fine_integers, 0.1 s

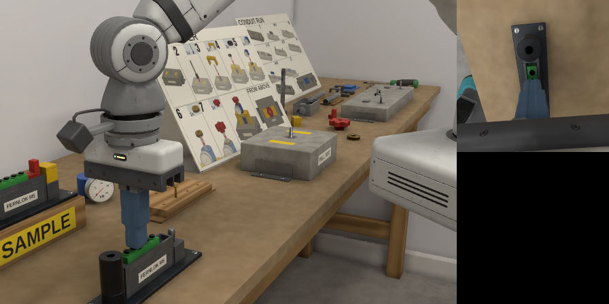R 30 666 70, 0 0 -100, 82 57 0, 0. Camera -588 860 362, 85 -44 -28, -46 -89 0
3022,66554,7038,14492,27839,47,0

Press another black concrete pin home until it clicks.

2708,66976,7514,14480,27827,-12,0
